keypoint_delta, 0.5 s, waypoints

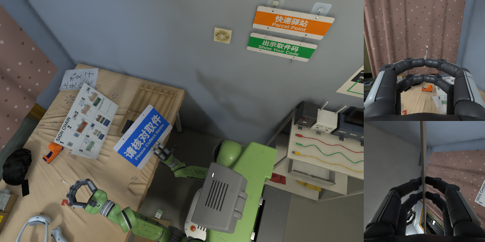R -229 1116 389, -50 -78 36, -63 62 46, 0, tips 18 -6 146, 18 7 146, -18 6 145, -18 -6 146. L -498 879 136, -87 -19 46, 47 0 88, 0, tips 18 7 130, 18 -6 131, -18 -6 130, -18 6 130. Base. Camera 1416, -6 90 43, 100 7 0

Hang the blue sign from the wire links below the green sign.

R500500500t500526483i500463474m500466477r500535475 L500500500502500504497500496t500495496i500506497m500506496r500494496 B504491405
